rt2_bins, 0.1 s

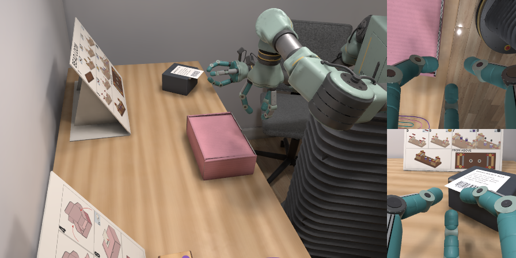R 605 -185 81, 90 44 0, 38 -78 -50, 25, tips 0 -21 147, 18 10 147, -18 10 147. L 438 199 169, 0 0 -100, -51 -86 0, 36, tips 0 26 147, 23 -13 146, -22 -13 147. Base. Camera 535 1051 675, 9 -82 -57, -99 -13 4

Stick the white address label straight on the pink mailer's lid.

0 128 128 128 128 128 128 210 128 128 128 128 128 128 128 128 128 128 128 128 128 128 128 191 128 128 128 128 128 128 128 128 128 128 128 128
